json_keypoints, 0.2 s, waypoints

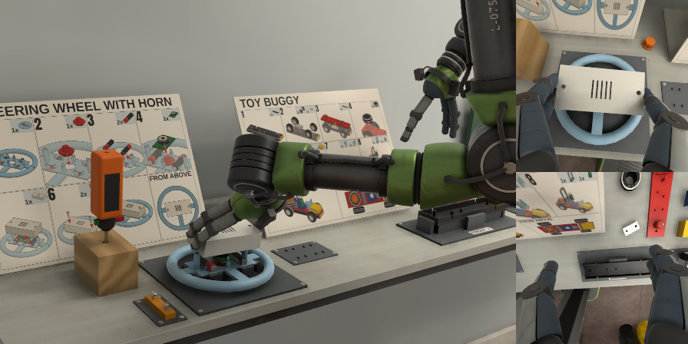R 618 -140 193, 14 5 -99, 30 -95 0, 126, tips 0 -75 146, 12 74 147, -12 74 147. L 377 392 80, 63 24 -74, 31 -95 -5, 111, tips 0 64 146, 12 -65 147, -12 -65 147. Base. Camera -691 721 524, 90 -32 -28, -31 -95 7
{"right": {"points": [601.5, -145.1, 311.8, 596.3, -69.9, 193.2, 640.5, -209.2, 193.0], "thumb": [0.0, -74.8, 145.6], "index": [11.5, 73.6, 146.7], "middle": [-11.5, 73.6, 146.7]}, "left": {"points": [301.5, 363.9, 168.7, 397.0, 330.0, 76.8, 356.9, 454.9, 83.0], "thumb": [0.0, 63.7, 145.8], "index": [11.5, -64.7, 146.8], "middle": [-11.5, -64.7, 146.6]}, "base": [0.0, 0.0, 0.000]}

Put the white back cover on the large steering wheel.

{"right": {"points": [601.5, -145.2, 311.7, 596.3, -69.9, 193.2, 640.6, -209.2, 192.9]}, "left": {"points": [302.1, 364.8, 166.2, 395.2, 338.1, 74.6, 359.6, 448.8, 80.1], "thumb": [0.0, 50.6, 147.8], "index": [11.5, -51.9, 148.8], "middle": [-11.5, -51.9, 148.6]}}
